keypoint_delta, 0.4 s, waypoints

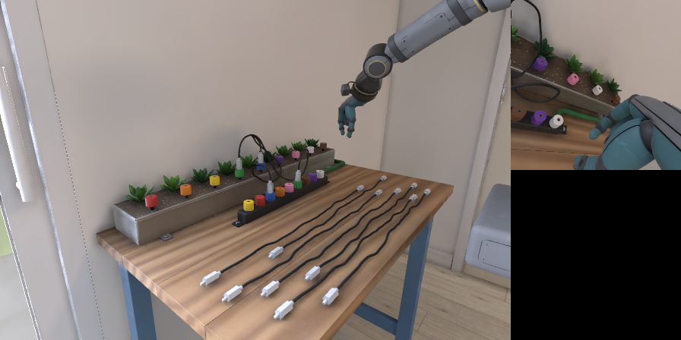R 257 160 862, 0 100 1, -20 -1 98, 13, tips 13 21 104, 13 58 105, 5 36 62. Base. Camera 354, 0 30 95, 100 1 0

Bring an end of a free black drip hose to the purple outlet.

R503548500597481541572483542t500500500i500500500m500500500 B500500500
